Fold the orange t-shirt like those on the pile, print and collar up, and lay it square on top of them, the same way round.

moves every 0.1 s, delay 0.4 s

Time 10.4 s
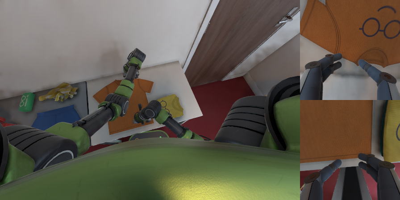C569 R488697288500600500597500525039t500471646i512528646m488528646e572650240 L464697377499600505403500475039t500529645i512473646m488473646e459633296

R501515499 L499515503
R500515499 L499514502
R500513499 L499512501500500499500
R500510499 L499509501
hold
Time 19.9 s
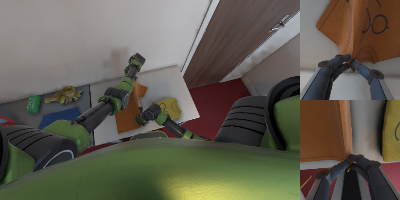C569 R488708288500600500597500526000t500493644i512504646m488505646e573648239 L464709380499600504403500475000t500507644i512494646m488496646e460627302

R500474499e499474500 L500474499e500472502
R499474499e499474500 L500474499e500472502
R500474499e499474500 L499473498e500472502
R500473499e499473500 L499472499e500472502
R500473499e499474500 L499472499e500472502
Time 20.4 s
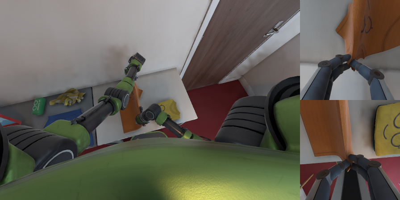C569 R488708288500600500597500526000t500493644i512504646m488505646e573648239 L464709380499600504403500475000t500507644i512494646m488496646e460627302

R500475498e499474500 L500474499e501471503
R500479499e499474500 L500478499e501470504
R500485499e499479500 L500484499e501474505
R499491499
R499496499
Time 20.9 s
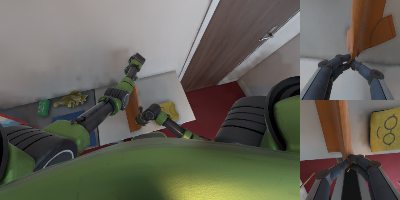C569 R488709288500600500597500526000t500493644i512504646m488505646e573648239 L464709380499600504403500475000t500507644i512494646m488496646e460627302

hold
hold
hold
hold
hold
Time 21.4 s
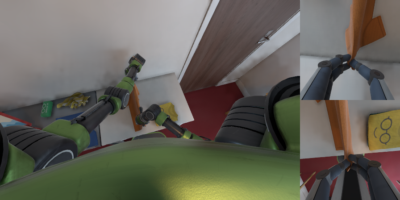C569 R488710288500600500597500526000t500493644i512504646m488505646e573650239 L464711380499600504403500475000t500507644i512494646m488496646e460628303

hold
hold
R499498498 L497496498498499499500
R498496498500500499500 L495493498497499497500
R497494498501500497500 L493491497498499495500
R496492498501499497500 L491491497500498495500
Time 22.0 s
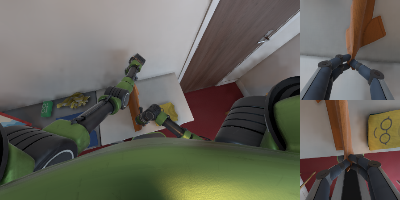C569 R488710288500600500597500526000t500493644i512504646m488505646e573650239 L464711380499600504403500475000t500507644i512494646m488496646e460628303

R496490498501498496500 L489491496501498494500
R496489497501498496500 L488489495502498494500
R496488497501498495500 L487488495502498493500
R496488498502497495500 L486487494502497493500
R496487498502496494500 L484486494502496492500
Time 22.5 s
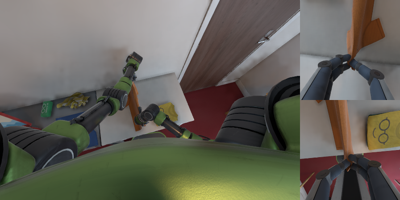C569 R487708287503600501596496527000t500493644i512504646m488505646e572650241 L461708379505600502404506472000t500507644i512494646m488496646e457630300

R496486498502495494500 L483485494503495491500
R496485498502495493500 L481485493503495491500
R497484499502494493500 L479484492504495491500
R498483499503493492500 L477484491504494490500
R498483500503493492500 L476484490504493490500
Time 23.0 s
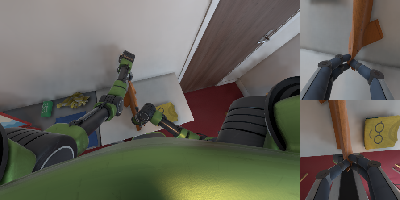C569 R485702287511599504594488532000t500493644i512504646m488505646e569651244 L455702377517598506407518468000t500507644i512494646m488496646e451636294

R499483500504492491500 L475483489504492490500
R500484501504492491500 L474483489504491490500
R501485502504491491500 L474484489505491490500
R501485503505491491500 L474485489505491491500
R502485504505490491500 L474486488505490491500
